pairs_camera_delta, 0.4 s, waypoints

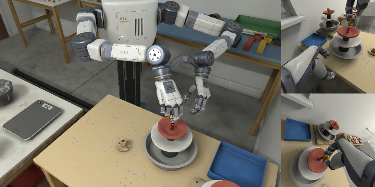R 113 80 793, 2 80 60, 34 56 -76, 14, tips 15 31 124, 24 60 125, 6 59 125, -10 43 56, -22 42 51. L 216 56 981, -47 78 42, -35 -60 72, 60, tips 15 -9 125, 24 -84 125, 6 -84 125, -10 -40 66, -22 -39 60. Base. Camera 782, 0 -77 -63

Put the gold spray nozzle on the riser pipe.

R: position x=+8 y=+9 z=+5 rotation rx=-0.4 ry=-0.1 rz=-0.2 grip=-13 thumb thumb_x=+2 thumb_y=+18 thumb_z=-6 index index_x=-2 index_y=-8 index_z=-3 middle middle_x=+0 middle_y=-11 middle_z=-5 ring ring_x=+0 ring_y=+0 ring_z=+0 little little_x=+1 little_y=-1 little_z=+1 | L: position x=+0 y=+1 z=+1 grip=+1 thumb thumb_x=+0 thumb_y=-1 thumb_z=+0 index index_x=-1 index_y=+0 index_z=+0 middle middle_x=+0 middle_y=-1 middle_z=+0 little little_x=+0 little_y=+0 little_z=-1 | base forward=+0 left=+0 turn_left=+0.0
